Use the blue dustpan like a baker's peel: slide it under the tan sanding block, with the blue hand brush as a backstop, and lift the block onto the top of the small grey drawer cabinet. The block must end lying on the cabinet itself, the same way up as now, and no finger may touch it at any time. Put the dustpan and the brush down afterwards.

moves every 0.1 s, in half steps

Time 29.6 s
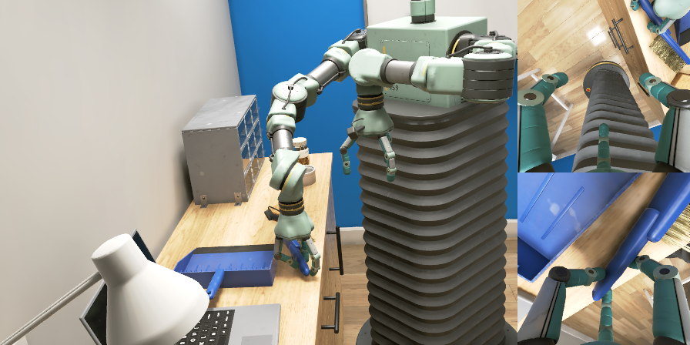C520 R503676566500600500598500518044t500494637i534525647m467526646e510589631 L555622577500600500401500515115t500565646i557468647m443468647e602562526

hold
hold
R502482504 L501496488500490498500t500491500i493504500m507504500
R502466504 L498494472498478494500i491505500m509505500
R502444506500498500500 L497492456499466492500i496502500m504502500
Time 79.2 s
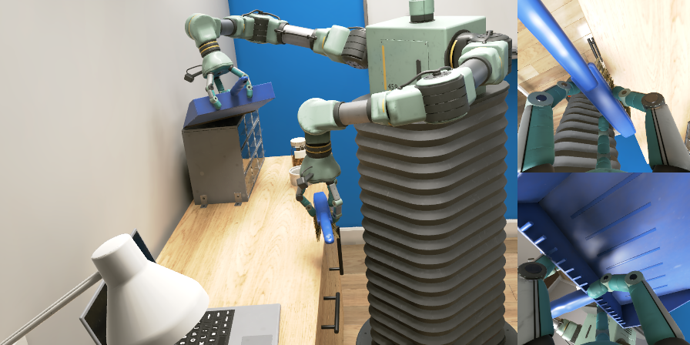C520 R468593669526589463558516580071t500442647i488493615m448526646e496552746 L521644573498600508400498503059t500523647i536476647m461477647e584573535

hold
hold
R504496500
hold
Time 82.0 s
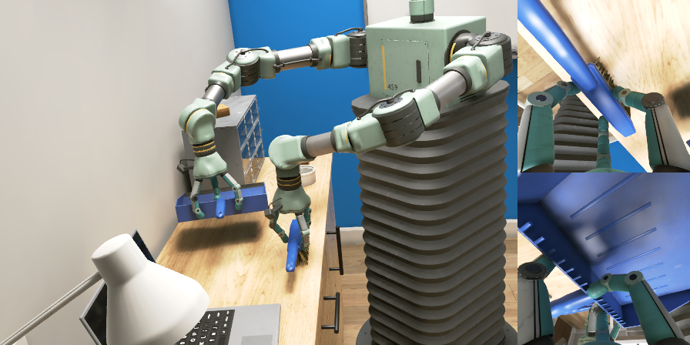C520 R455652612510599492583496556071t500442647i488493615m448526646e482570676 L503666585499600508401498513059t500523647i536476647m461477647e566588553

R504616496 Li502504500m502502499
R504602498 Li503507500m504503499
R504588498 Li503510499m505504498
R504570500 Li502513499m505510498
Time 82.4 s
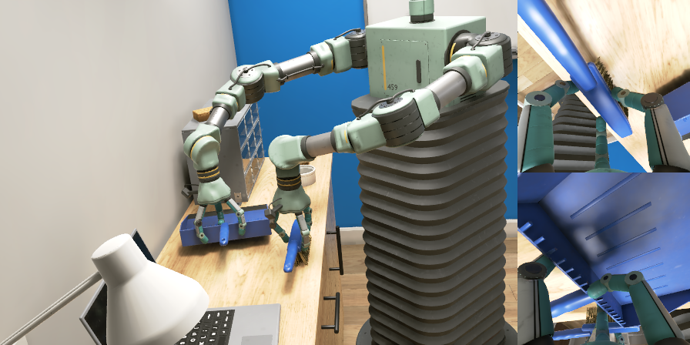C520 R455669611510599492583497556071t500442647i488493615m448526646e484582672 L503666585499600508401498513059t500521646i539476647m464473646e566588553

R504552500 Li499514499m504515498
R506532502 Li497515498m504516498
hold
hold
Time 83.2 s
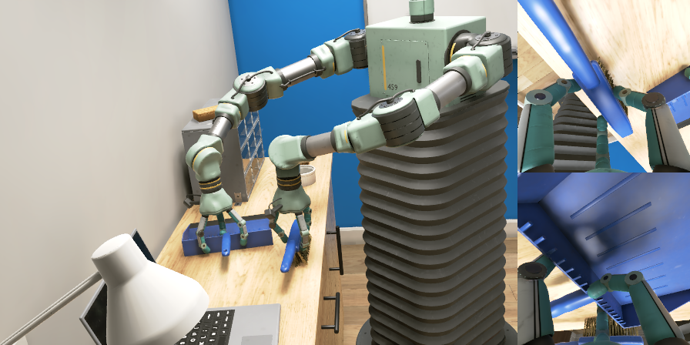C520 R455675611509599492583497556071t500442647i488493615m448526646e485587670 L503666585499600508401498513059t500524647i539479646m464476646e566588553

hold
Lt500503499i510494500m490494500
Lt500511499i515491500m485491500
Lt500509498i515491500m485491500
L504498500t500512499i512493499m486492499
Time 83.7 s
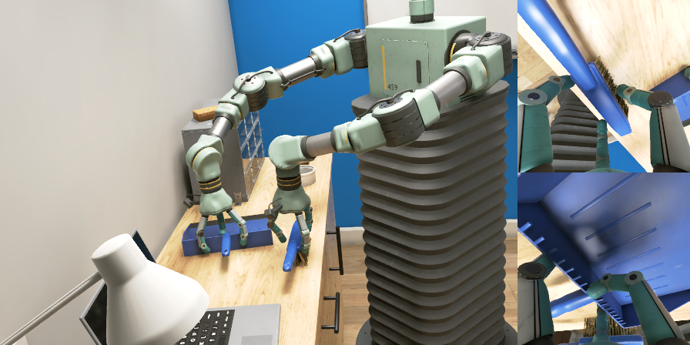C520 R455675611510599492583496556071t500442647i488493615m448526646e485587670 L503666585499600508401498513082t500532646i551472647m452469647e566588553

Lt500507500i501499499m497500499
Lt500502501i496502500m502504500
Li494502501
hold
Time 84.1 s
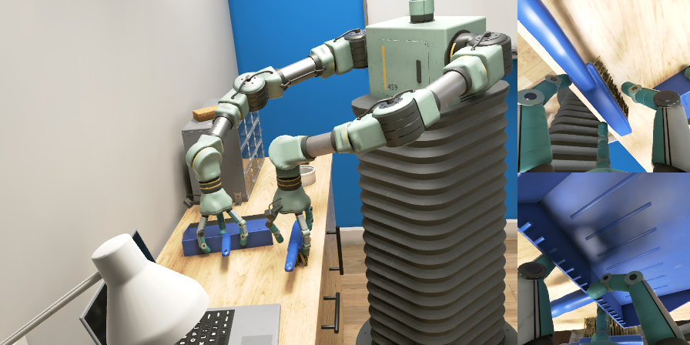C520 R455675611510599492583497556071t500442647i488493615m448526646e485587670 L503667585499600508401498513087t500537646i551471646m450470646e566588553

Lt500499500m502502500
Lt500499500
hold
hold
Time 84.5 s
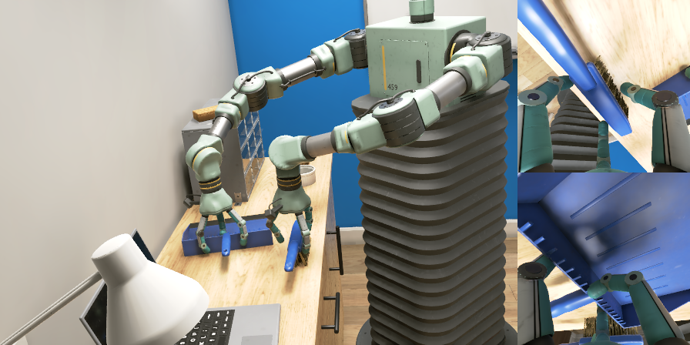C520 R455675611510599492583497556071t500442647i488493615m448526646e485587670 L503667585499600508401498513084t500536647i549472647m451471646e566588553

hold
hold
L502498498
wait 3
Rt500488501i509505516m504502500 L506496500
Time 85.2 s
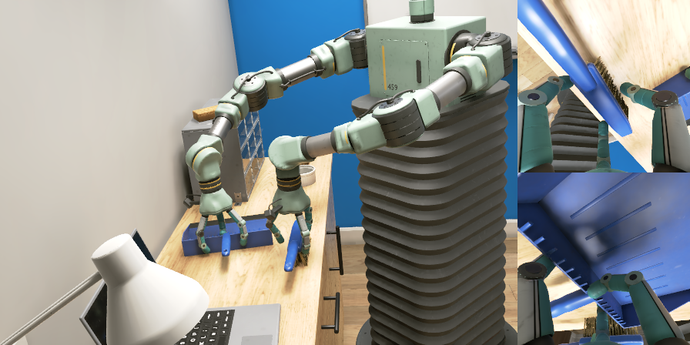C520 R455675611510599492583497556071t500442647i488493615m448526646e485587670 L503667585499600508401498513084t500536647i549472647m451471646e566588553

Rt500489501i526515530m511498500 L508496501
Rt500496502i523513527m516494499 L510496499
R504498502500500500500t500505501i542524518m516492499 L512496499
Rt500500499i543525506m496504500 L510492499
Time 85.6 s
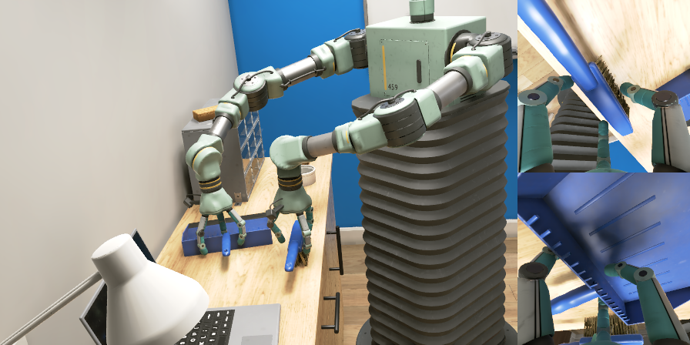C520 R455675611509599492583496556067t500435649i513508644m460522646e485587670 L504666585499600508401498513083t500536647i549472647m451472646e567588553

Rt500509498m489508501 L508484501
Ri520512500 L506470500
Rm495503500 L504456500
R504494502 L504448500
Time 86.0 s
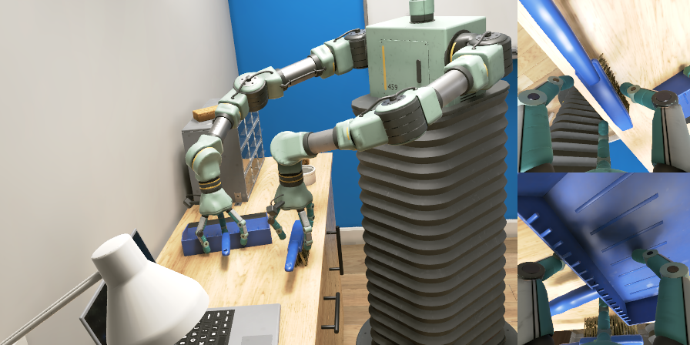C520 R455675611510599492583496556096t500443647i547528647m450529647e485587670 L504663585499600508401498513083t500536647i549472647m451472646e567586551

R504490502m501499500 L504442500
R504480502 L512436499
R502466504 L522428498
R500448506 L538420495
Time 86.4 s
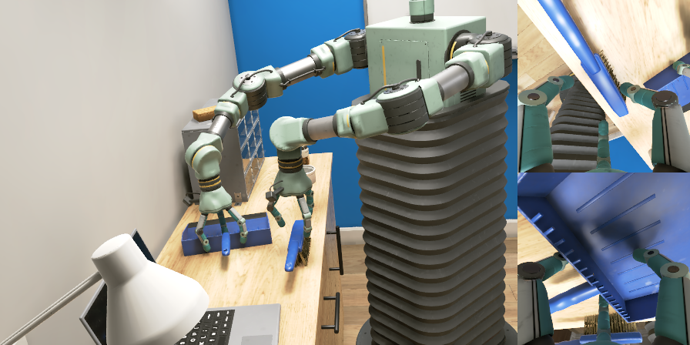C520 R455673611510599492583496556096t500444647i548528647m451528647e485586670 L505654585499600508401497513083t500536647i549472647m451472646e568579549

R500436506 L551412494
R501426508 L559406494
R503420512 L561406492
R509412521 L553418494
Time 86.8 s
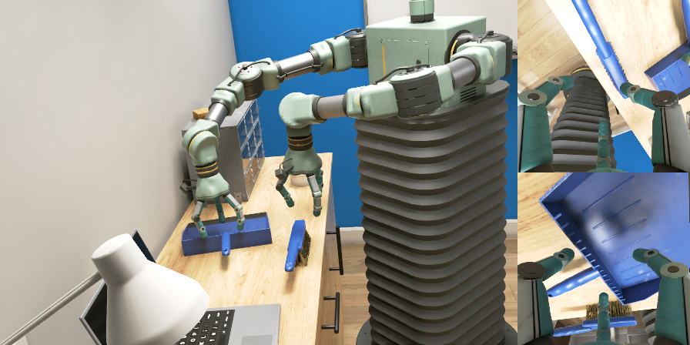C520 R454663612509599492583497556096t500444647i548528647m451528647e483578674 L513640584498600508401497513083t500536647i549472647m451472646e574570543

R518404529 L542436495
R525400538e488426549 L528458498
R529402542
R527418538
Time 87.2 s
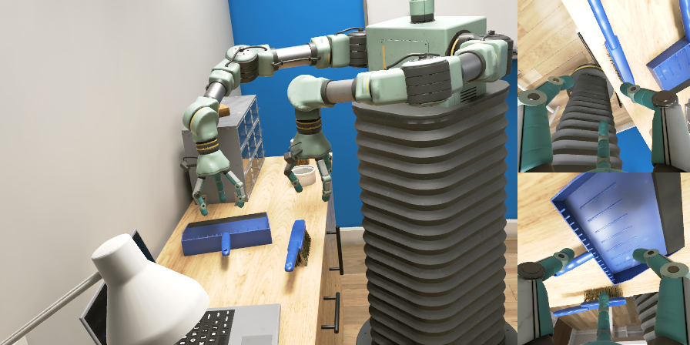C520 R457648617509599492583497556096t500444647i548528647m451528647e481567683 L518632583498600508401497513083t500536647i549472647m451472646e578564540

R522438530
R515462517
hold
hold
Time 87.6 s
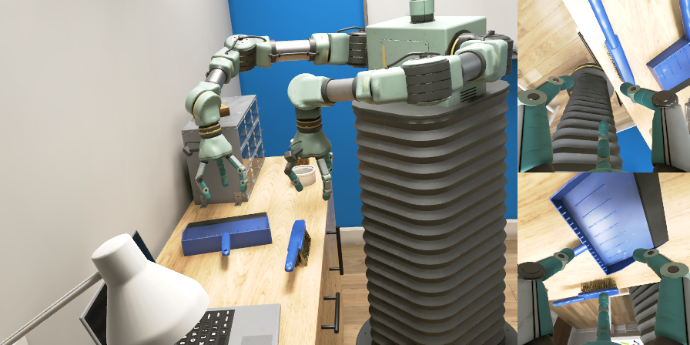C520 R459640621509599492583497556096t500444647i548528647m451528647e481561688 L518631583499600508401498513083t500536647i549472647m451472646e578564540

hold
hold
hold
hold
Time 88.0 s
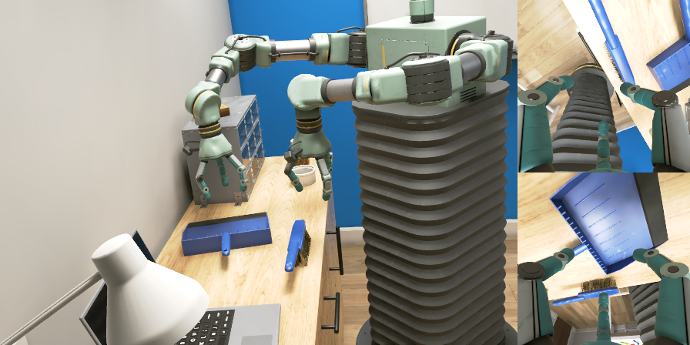C520 R459640621510599492583496556096t500444647i548528647m451528647e481561688 L518632583499600508401498513083t500536647i549472647m451472646e578564540

hold
hold
hold
hold
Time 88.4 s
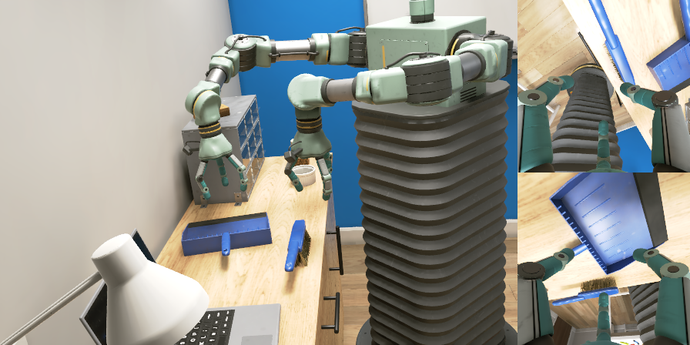C520 R459640621510599492583496556096t500444647i548528647m451528647e481561688 L518632583499600508401498513083t500536647i549472647m451472646e578564540

done
